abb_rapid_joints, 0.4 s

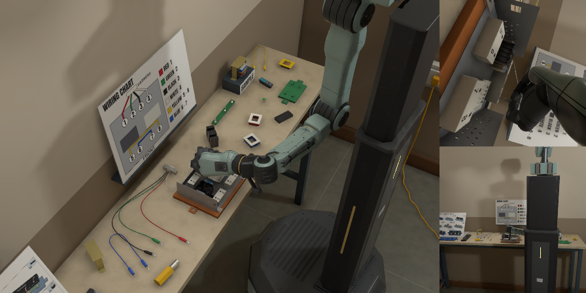R joints -84 -8 105 -73 -81 6, 357 308 85, 77 -52 -38, 57 82 4, 0, tips 22 45 129, 25 66 131, 8 54 76, -13 52 67. Torso joints 725. Base. Camera -427 1306 1472, 40 -56 -73, -81 -59 0
MoveAbsJ [-83.7,-8.0,104.7,-72.6,-81.4,6.0], vmax, fine, tool0;
g_MoveTo 0.0;
Set_thumb [21.7,44.5,129.0];
Set_index [24.7,65.7,131.1];
Set_middle [8.0,53.8,75.6];
Set_ring [-13.4,52.1,67.2];
Set_torso [725.3];
Set_base [0.0,0.0,0.0];

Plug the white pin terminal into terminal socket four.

MoveAbsJ [-83.6,-8.2,103.8,-72.8,-81.0,7.0], vmax, fine, tool0;
Set_thumb [23.7,54.5,124.0];
Set_index [26.7,55.7,125.1];
Set_middle [8.0,54.1,76.2];
Set_ring [-13.3,52.2,67.3];
